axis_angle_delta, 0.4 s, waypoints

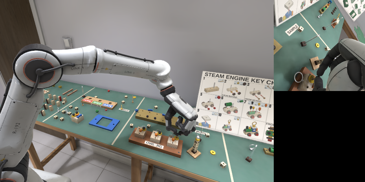R 389 -530 69, -27 9 -96, -13 -99 -5, 0, tips 24 52 156, 27 78 158, 10 64 89, -14 61 79, -31 59 72. Camera -124 -455 530, 87 19 -45, 23 -97 2

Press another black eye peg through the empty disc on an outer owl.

position: 0.0 0.0 -0.4; rotation: -0.92 -0.32 -0.25 0.1; thumb: 0.2 1.4 -0.7; index: 0.2 -1.4 -0.8; middle: 0.0 -0.1 0.0; ring: -0.1 0.0 0.0; little: 0.1 0.0 0.1
